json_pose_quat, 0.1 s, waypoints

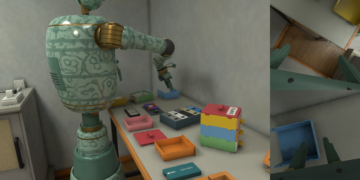R 577 -79 87, 37 -13 -92, -35 -94 -1, 37. L 373 322 115, 0 -34 -94, -100 3 -1, 110. Base. Camera -464 -1064 454, 58 78 -25, 79 -61 -6
{"right": {"position": [0.577, -0.079, 0.087], "rotation": [0.032, 0.964, -0.176, 0.198], "gripper": 0.037}, "left": {"position": [0.373, 0.322, 0.115], "rotation": [0.120, 0.686, -0.707, 0.123], "gripper": 0.110}, "base": [0.000, 0.000, 0.000]}

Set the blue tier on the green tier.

{"right": {"position": [0.580, -0.081, 0.062], "rotation": [0.032, 0.963, -0.177, 0.200]}, "left": {"position": [0.372, 0.321, 0.115], "rotation": [0.119, 0.686, -0.707, 0.126]}}
